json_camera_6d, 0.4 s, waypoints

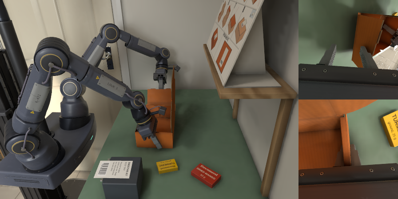R 41 184 908, 45 81 36, -15 47 -87, 9. L 65 -33 1186, -4 97 -24, -15 -25 -96, 55. Base. Camera 603, -7 -88 -46
{"right": {"position": [0.041, 0.184, 0.908], "rotation": [0.880, -0.341, -0.332, -0.147, 0.469, -0.871], "gripper": 0.009}, "left": {"position": [0.065, -0.033, 1.186], "rotation": [0.988, 0.001, -0.157, -0.152, -0.248, -0.957], "gripper": 0.055}, "base": [0.000, 0.000, 0.000]}

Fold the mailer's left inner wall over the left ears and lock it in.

{"right": {"position": [0.044, 0.194, 0.912], "rotation": [0.863, -0.368, -0.347, -0.151, 0.467, -0.871], "gripper": 0.000}, "left": {"position": [0.058, 0.005, 1.148], "rotation": [0.988, 0.005, -0.157, -0.149, -0.290, -0.945], "gripper": 0.055}, "base": [0.000, 0.000, 0.000]}
